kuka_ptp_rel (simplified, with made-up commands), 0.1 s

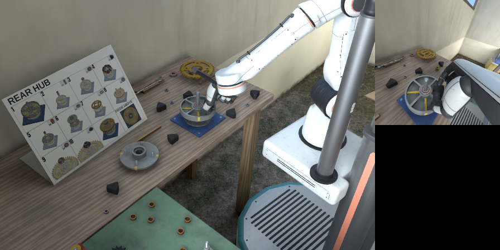R joints -65 -2 131 -72 82 138, 395 269 85, 39 17 -91, 46 -89 3, 9, tips 25 45 154, 25 87 156, 9 64 89, -14 61 79, -31 59 72. Torso joints 394. Base. Camera -482 1052 957, 61 -47 -64, -62 -78 -1

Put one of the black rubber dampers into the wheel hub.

PTP_REL {A1 -0.07, A2 0.35, A3 0.26, A4 0.01, A5 -0.45, A6 0.69}
GRIP(0.0)
